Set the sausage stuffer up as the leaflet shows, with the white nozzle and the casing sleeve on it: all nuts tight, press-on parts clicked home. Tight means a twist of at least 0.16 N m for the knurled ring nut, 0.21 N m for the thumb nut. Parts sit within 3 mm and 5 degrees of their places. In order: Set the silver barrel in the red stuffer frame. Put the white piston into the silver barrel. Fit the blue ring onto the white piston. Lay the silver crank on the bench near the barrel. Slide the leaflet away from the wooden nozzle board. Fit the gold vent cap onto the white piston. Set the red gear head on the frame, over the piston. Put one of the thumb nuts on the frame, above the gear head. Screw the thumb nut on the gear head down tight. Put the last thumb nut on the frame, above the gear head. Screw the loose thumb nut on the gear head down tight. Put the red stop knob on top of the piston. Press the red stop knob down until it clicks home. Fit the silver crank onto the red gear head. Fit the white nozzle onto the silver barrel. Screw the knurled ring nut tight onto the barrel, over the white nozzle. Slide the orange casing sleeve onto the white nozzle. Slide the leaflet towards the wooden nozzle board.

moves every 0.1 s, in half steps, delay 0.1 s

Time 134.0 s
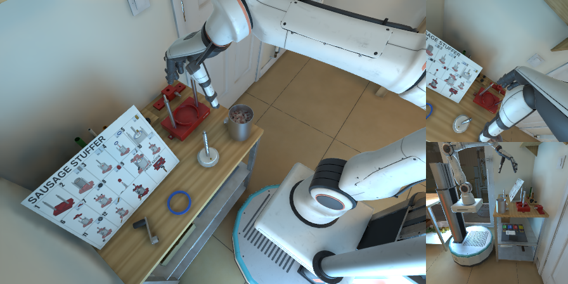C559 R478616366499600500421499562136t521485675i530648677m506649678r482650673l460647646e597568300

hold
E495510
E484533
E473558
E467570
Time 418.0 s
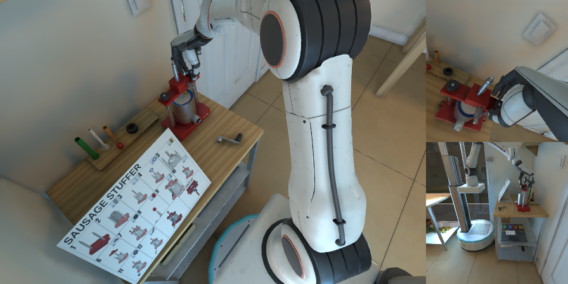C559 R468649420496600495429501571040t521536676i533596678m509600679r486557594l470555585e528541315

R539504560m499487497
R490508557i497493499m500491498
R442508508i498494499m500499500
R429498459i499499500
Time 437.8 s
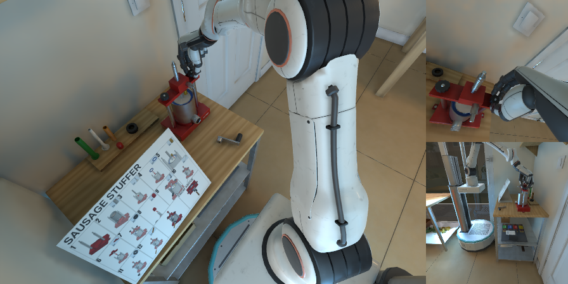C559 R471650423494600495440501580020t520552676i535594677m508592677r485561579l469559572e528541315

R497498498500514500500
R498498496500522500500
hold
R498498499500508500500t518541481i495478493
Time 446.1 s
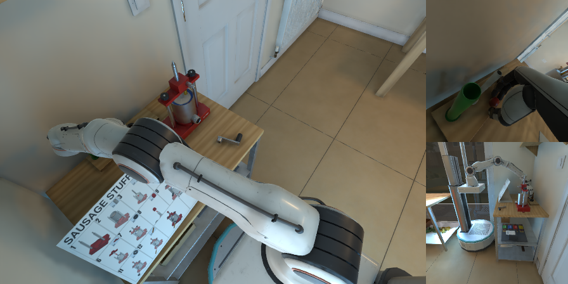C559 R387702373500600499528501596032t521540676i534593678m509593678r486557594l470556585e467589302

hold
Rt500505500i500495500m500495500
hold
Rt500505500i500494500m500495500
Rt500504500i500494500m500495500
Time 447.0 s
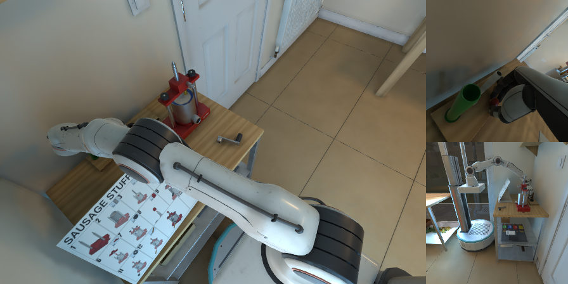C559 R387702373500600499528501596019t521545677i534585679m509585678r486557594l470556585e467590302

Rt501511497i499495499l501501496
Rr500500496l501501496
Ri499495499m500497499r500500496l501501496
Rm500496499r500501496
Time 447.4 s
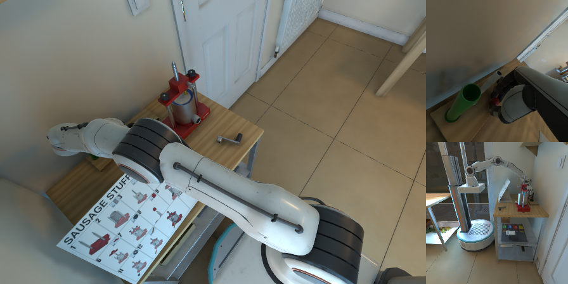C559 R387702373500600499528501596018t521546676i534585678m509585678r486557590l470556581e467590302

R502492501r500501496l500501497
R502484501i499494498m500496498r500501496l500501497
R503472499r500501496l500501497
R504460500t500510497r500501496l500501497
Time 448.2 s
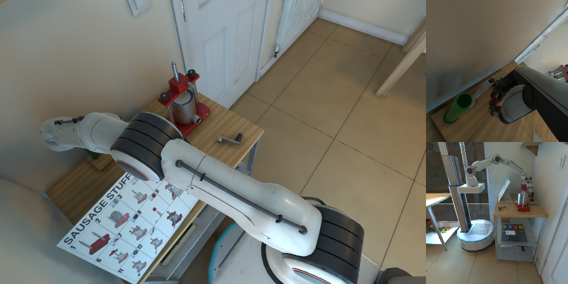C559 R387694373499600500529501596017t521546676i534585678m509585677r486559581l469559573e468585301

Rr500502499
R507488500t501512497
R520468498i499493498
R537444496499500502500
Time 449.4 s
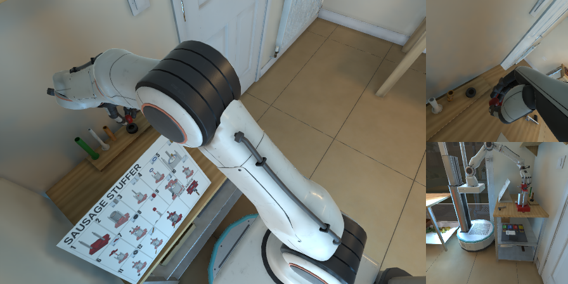C559 R413659379493600493527508596017t521547676i535585678m509585677r486561580l469559573e491551299

R565422543496498507500
R563422543499498506500
R563420546500498507500
R564424544500498507500
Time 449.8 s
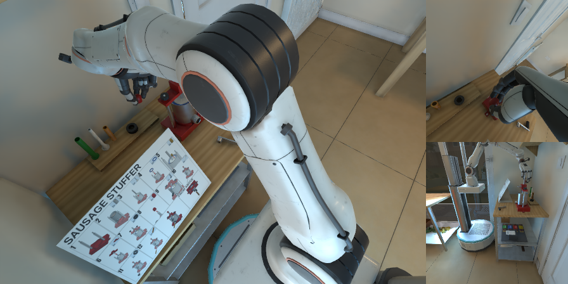C559 R425644387488599491525511596017t521547676i535585678m509585677r486561580l469559573e505541298

R565426543501498505500t502512497m499495498
R566428541504498505500
R570430543505498503500
R576436544506500497500
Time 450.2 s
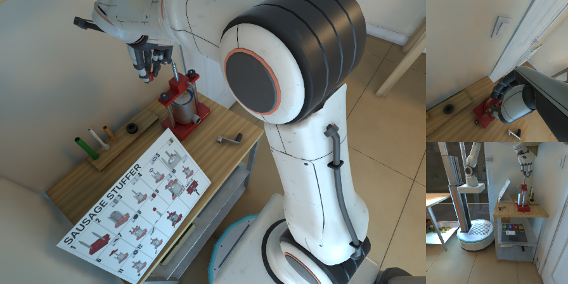C559 R440626398482598493522511597017t521547676i535585678m509585677r486561580l469559573e516535296

R578448545507504488500
R568468542507508481500
R547498534505510475500
R524514523504510477500
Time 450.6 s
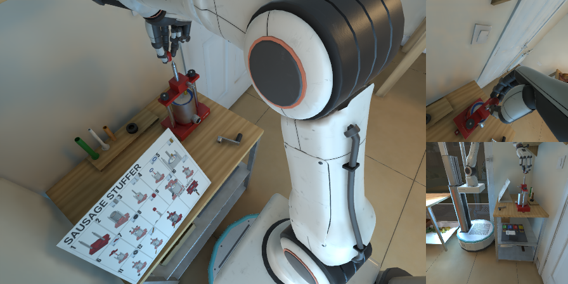C559 R456617408491600498526505596017t521547676i535585678m508585677r486561580l469559572e521533296

hold
R502502501
hold
hold
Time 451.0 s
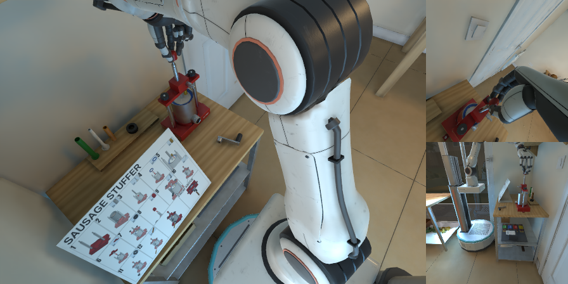C559 R458619410499600499530501595017t521547676i535585678m508585677r486561580l469559573e518535299

R499500497
hold
R500500496
R500500496
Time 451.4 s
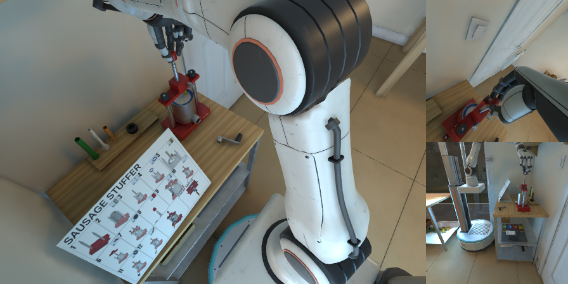C559 R458619410499600499530501595017t521547676i535585678m508585677r486561580l469559573e518535299

hold
hold
hold
R499502497
R499504495501500498500
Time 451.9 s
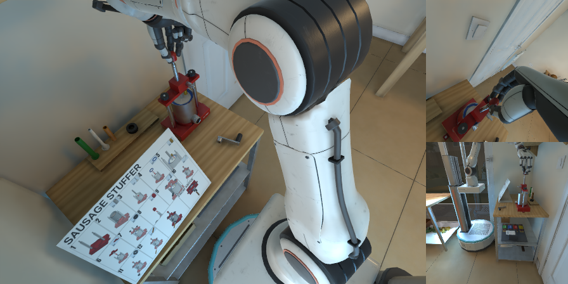C559 R458619410499600499530501595017t521547676i535585678m508585677r486561580l469559573e518535299

R499506495
R499508495
R500510496
R503498499
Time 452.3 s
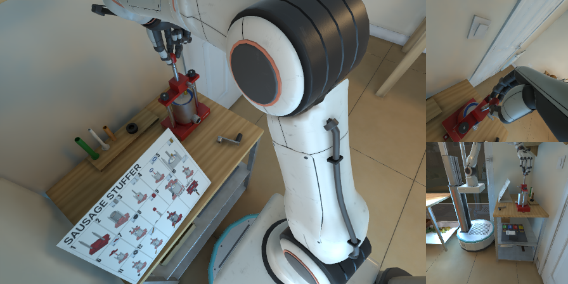C559 R457621409500600500530500595017t521547676i535585678m508585677r486561580l469559572e517535299

R502492501
hold
hold
hold
hold
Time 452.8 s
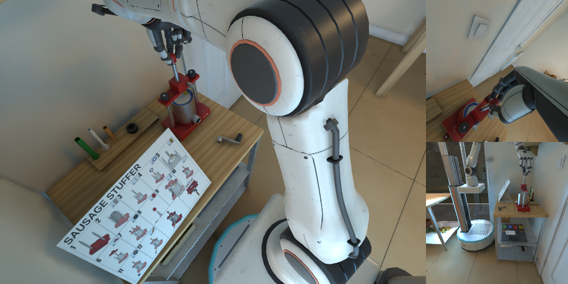C559 R457620409500600500530500595017t521547676i535585678m508585677r486561580l469559573e517535299

R502498497
R502502497
R502506497
R501508498
R501506498502500501500
R502506497
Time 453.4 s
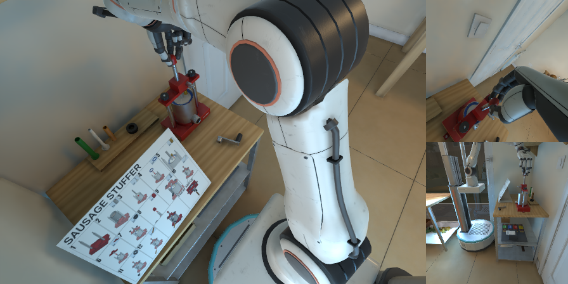C559 R457622409500600500530500595017t521547676i535585678m508585677r486561580l469559573e517535299

R502508497
R502508497
R501498498
hold
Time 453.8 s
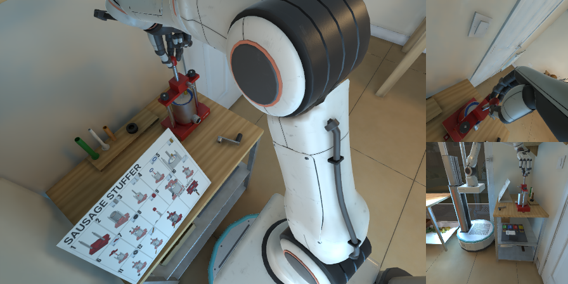C559 R457623409500600501530499595017t521547676i534585678m508585677r486561580l469559573e517535299

hold
hold
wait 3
R501502498
R501504498
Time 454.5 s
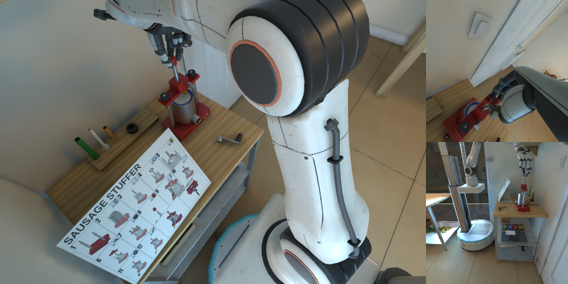C559 R457623409500600500530500595017t521547676i535585678m508585677r486561580l469559573e517535299

R501506498
R501498498
hold
hold
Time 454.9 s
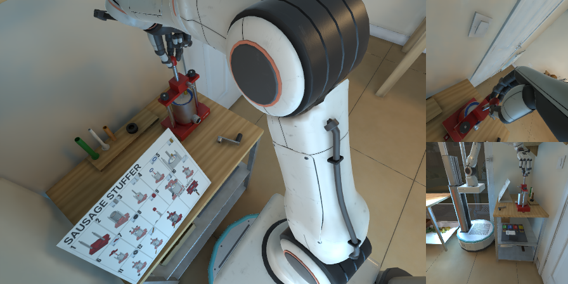C559 R457623409500600501530500595017t521547676i535584678m508585677r486561580l469559573e517535299

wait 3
Rt501506498i499496499m500497499
Rt500501500i500499500m500499500
Rt500499500i500501500m500501500
Rt500499500i500502500m500502500
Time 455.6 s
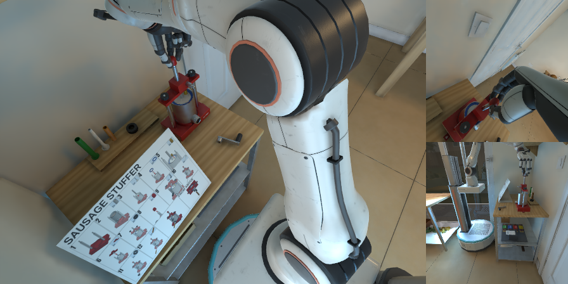C559 R457623409500600500530500595017t521546676i535585678m508585677r486561580l469559573e517535299

Rt500498500i500502500m500502500
Rt500498500i500503500m500503500
Rt500495500i500506500m500506500r500499502l500499502
Ri499506500r500500505l500499505
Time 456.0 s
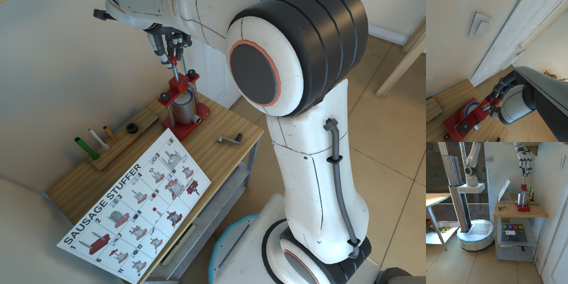C559 R457623409500600500530500595023t521544676i535587678m508588678r486561580l469559573e517535299

Rr500498506l501496506
Rr500495506l501498507
Rt501500500r500497506l500500504
Rr500498505l500501504
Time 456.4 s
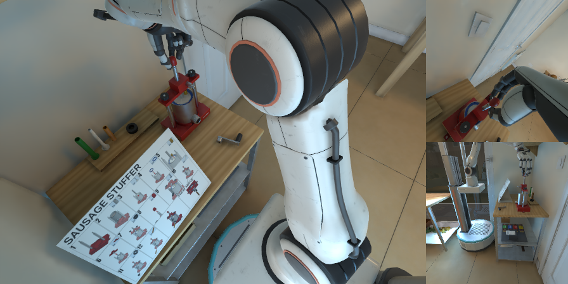C559 R457623409500600500530500595032t521540676i534593678m508593678r486558587l469556579e517535299

R504482498
R503450499r500500503
R501440498l501499501
R501462498r500501502l501499501
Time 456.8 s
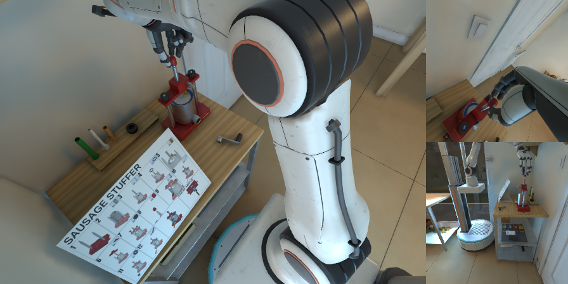C559 R457619409500600501530500595032t521540676i534593678m508593678r486556592l469557583e518535298

Rl501499501
hold
hold
hold
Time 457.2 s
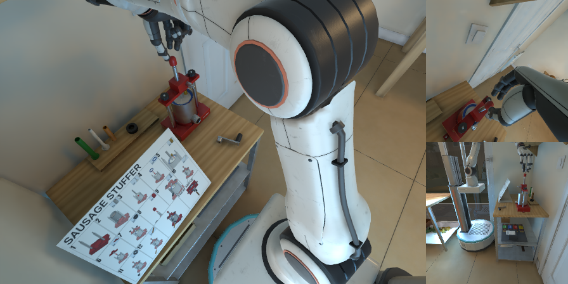C559 R457614409500600500530500595032t521540676i534593678m508593678r486557594l470555584e518534297

hold
R504496500
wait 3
Rt504502500i500504501m501501500
Rt534515498i502525502m501516505r500500503l500500501
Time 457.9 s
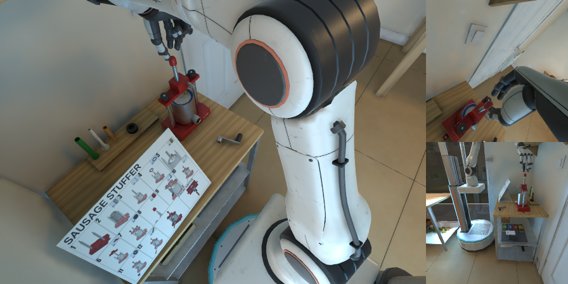C559 R458614409500600500530500595032t521540676i534593678m508593678r486557594l470555584e519534297

Rt563543481i504570490m501559505r498509544l500498516
Rt565567459i503586472m498598485r491565576l491526554
Rt532578442i502574460m497591469r490629549l475585555
Rt492567446i500540470r492628499l472614514
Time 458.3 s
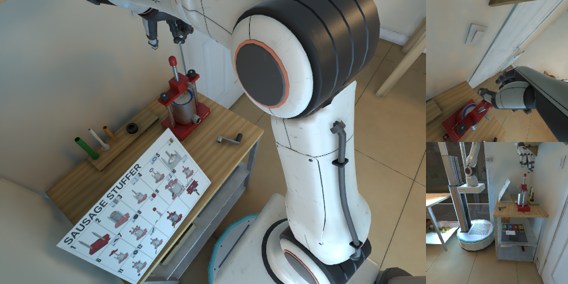C559 R458614409500600500530500595058t588581658i537663669m509657682r484571646l470556611e518534297

Rt482537470i500515486r497577469l480582483
Rt492510492i498499502m499509492r501515489l496533479
Rt502489509i491471525m498479514r500492506l500507493
Rt495470519i487426541m498415526r502440526l504479515
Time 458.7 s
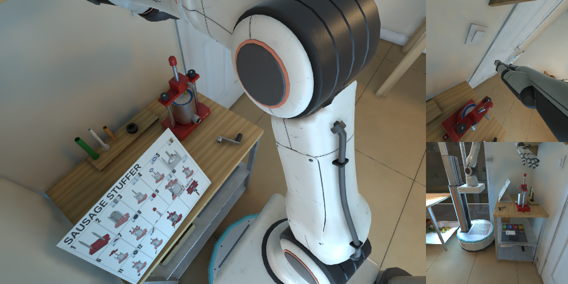C559 R458614409500600500530500595039t584645606i538701640m507709653r475700645l441667628e519534297

Rt477453517i489388531m501365486r507382498l515419518
Rt458442502i496408511m504387438r509381447l524391479
Rt458450490i500451497m505446437r507431426l519421445
Rt471467492i501486497m502489470r503483452l515472451
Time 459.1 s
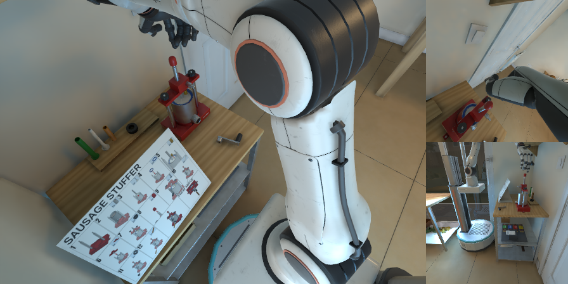C559 R458614409500600500530500595000t560596626i523590682m507573641r483574644l454583639e518534297

Rt488490493i500495499m500498490
Rt494497496i501494498m500500494r500500495l501499492
R502500497504502500500t498498497i500495498l500500494
R501500494513504498500t498497498
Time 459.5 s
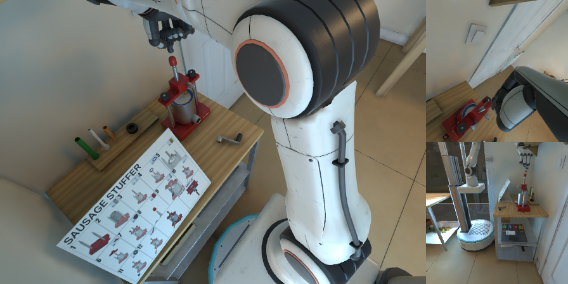C559 R458614409500600500530500595000t532565616i524572678m509561607r486557596l469554589e519534297

R502500489524510498500i500497499m500500499
R501502487534514497500i500499500
R501502487537514496500
R500502488534514497500
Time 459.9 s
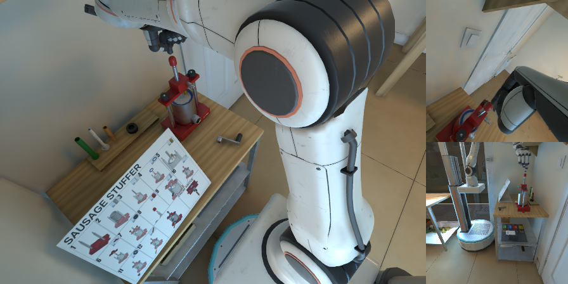C559 R458614408501599517536484592000t530563614i525567676m509562606r486557594l469555585e519532293

R501500491523510500500
R502500497510504499500
hold
hold
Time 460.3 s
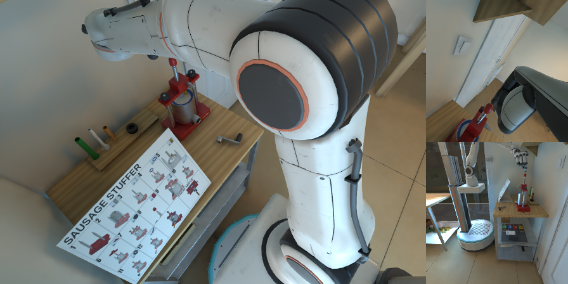C559 R458614408504594534542468585000t530563614i524568677m509562605r486557594l469555585e518532290

hold
R502500497
R504504498
R503508499
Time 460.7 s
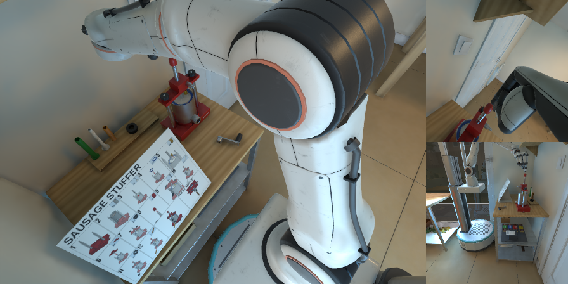C559 R458615408505594533542468585000t530563614i524568677m509562605r486557594l469555585e518532291

R503510499
R503510499
R503508499
R501508498
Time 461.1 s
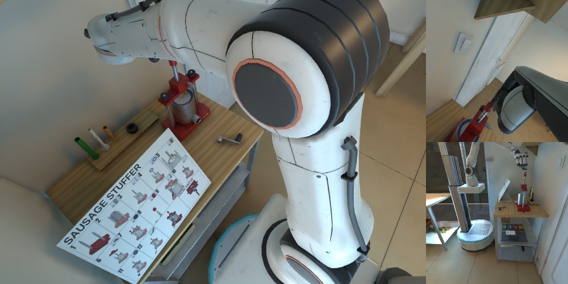C559 R458617408505594533542468585000t530563614i524568677m509562605r486557594l469555585e517532291

R501506498i500499500
R503498499
R503498499i500501500
Ri500501500
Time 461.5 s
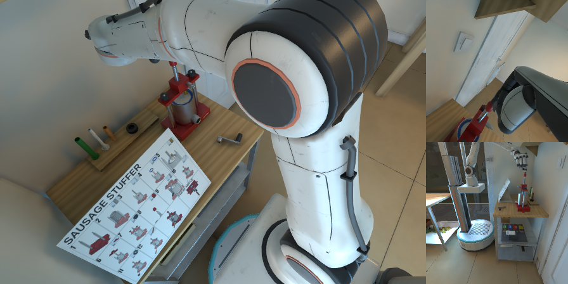C559 R458618408505594533542468585000t530562614i525566676m509562605r486557594l469555585e517533291

Ri500502501
Ri499503501
hold
Ri499503501
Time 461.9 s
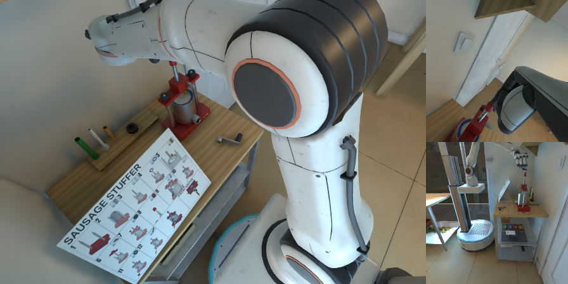C559 R458618408505594533542468585000t530562614i525567676m509562605r486557594l469555585e517533291

R501500498
R503504499
R503508499
R503510499
R503514499
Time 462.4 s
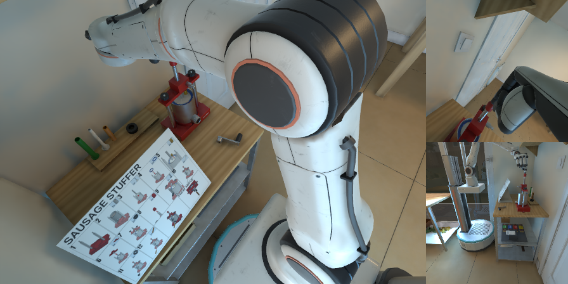C559 R458618408505594534542468585000t530562614i524569677m509562605r486557594l469555585e517533291

R503518499
hold
R503518499
Ri500499500
hold
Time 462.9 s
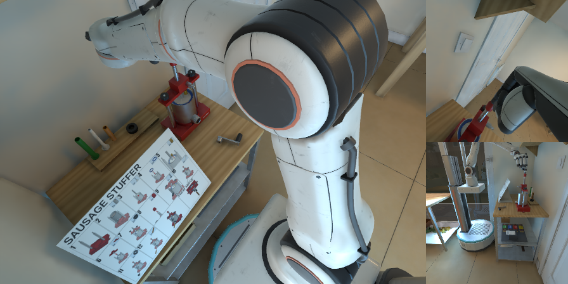C559 R458618408504594534542467585000t530562614i524570677m509562605r486557594l469555585e517533291

hold
R503522499i500498499
R503524499i500497499
R503528499
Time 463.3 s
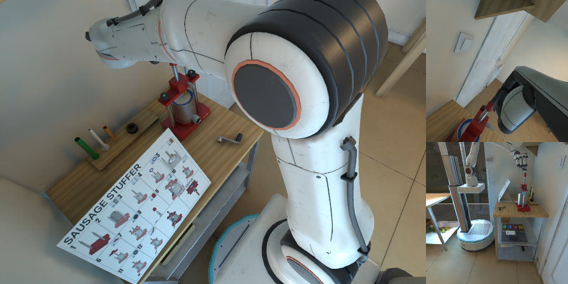C559 R458618408504594535542467584000t530562614i524570677m509562605r486557594l469555585e517533291

R503530499i500499500
R504532498i501496499
R504534498
R503534499i501495498
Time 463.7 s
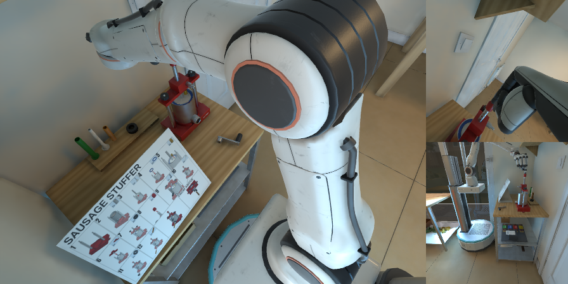C559 R458619408504594535542467584000t530562614i524570678m509562605r486557594l469555585e517533291

hold
Ri501494498
Ri500497499
R503532499i500496499
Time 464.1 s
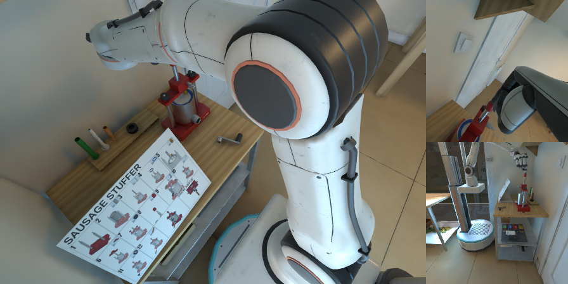C559 R458619408504593535542466584000t530562614i524570678m509562605r486557594l469555585e517533291

R503516499i501493498
R504496500
R503476502i501492497
R502462501
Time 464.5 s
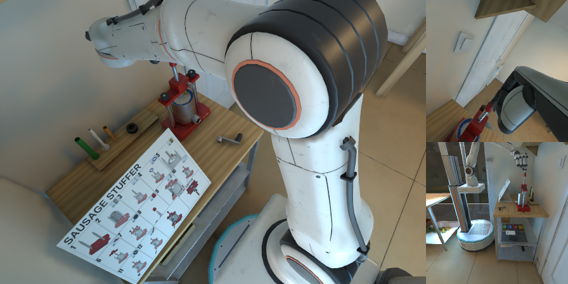C559 R458618408505594534542468585000t530562614i525565676m509562605r486557594l469555585e517533291

R501468498i500501500
hold
Ri500502501
hold
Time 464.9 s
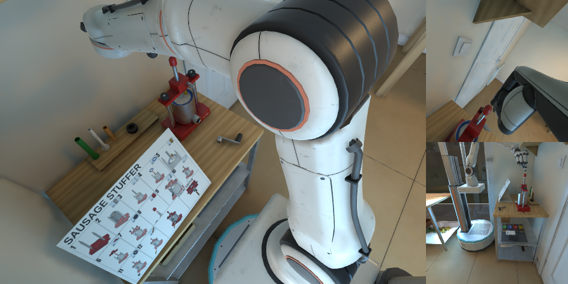C559 R458613408505594533542468585000t530561614i525563675m509562605r486557594l469555585e518532290

R503498499
Ri499503501
Rt500501503i499507502
Rt499499523i497526506
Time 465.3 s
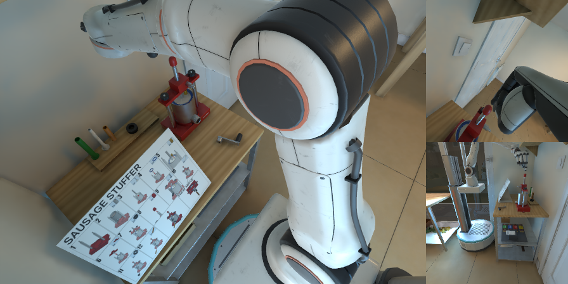C559 R458613408505594533542468585000t530562614i525566676m509562605r486557594l469555585e518532290

Rt495475553i496553506
Rt492436556i497568500
Rt494431534i500556494l501501500
Rt497450507
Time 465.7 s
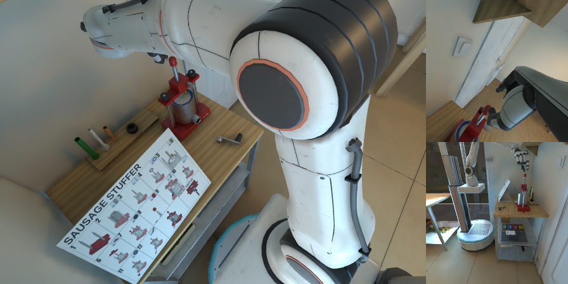C559 R458613408505594533542468585033t525536669i521618683m509562605r486557594l469555585e518532290

Rt499479497i500511497
hold
hold
R520514498494512499500t500507501i500495501
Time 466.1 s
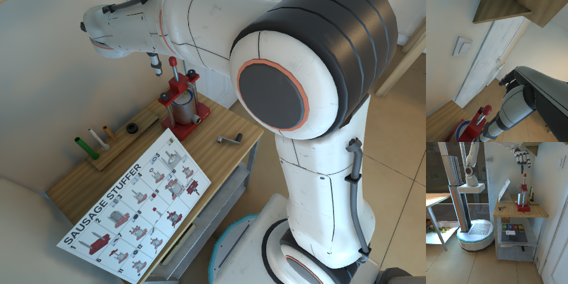C559 R458613408505594533542468585099t521485675i521648676m509562605r486557594l469556585e518532290

R540532495485526498500t500513501i500490502
R557550494476536498500t500515501i500486502
R572560491471544497500t500512500i500486500
R579566491468550495500t500512500i500489500
